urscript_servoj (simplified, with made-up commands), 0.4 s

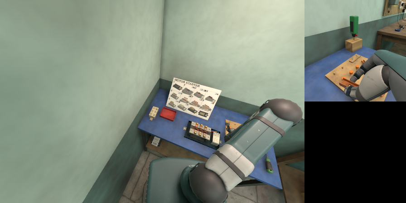R joints 48 60 117 -51 54, 456 -385 130, 65 0 -76, 3 -100 2, 5, tips 16 32 124, 16 59 126, 6 44 65. Torso joints 811. Base. Camera 16 180 956, 62 6 -78, 9 -100 0
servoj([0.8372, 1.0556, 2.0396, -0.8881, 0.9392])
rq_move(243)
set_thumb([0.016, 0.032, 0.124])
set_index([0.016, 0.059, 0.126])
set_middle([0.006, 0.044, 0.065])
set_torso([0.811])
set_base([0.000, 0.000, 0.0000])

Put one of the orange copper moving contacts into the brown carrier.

servoj([0.6901, 1.0404, 2.1989, -1.0278, 0.9435])
rq_move(255)
set_thumb([0.017, 0.039, 0.122])
set_index([0.017, 0.052, 0.124])
set_middle([0.006, 0.044, 0.066])
set_base([0.000, 0.000, -0.0001])
